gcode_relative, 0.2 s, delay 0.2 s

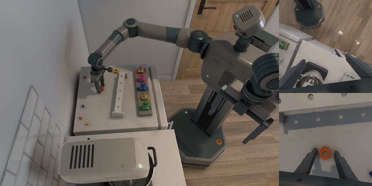R 623 -534 865, 0 0 -100, 83 56 0, 56. L 538 233 1351, 0 0 -100, 0 100 0, 128. Base. Camera 993 278 1940, -41 -45 -79, -77 64 3

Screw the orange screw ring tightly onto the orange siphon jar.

T1 G91 G1 X0.0 Y0.0 Z0.0 A0.0 B0.0 C0.0 S28.0
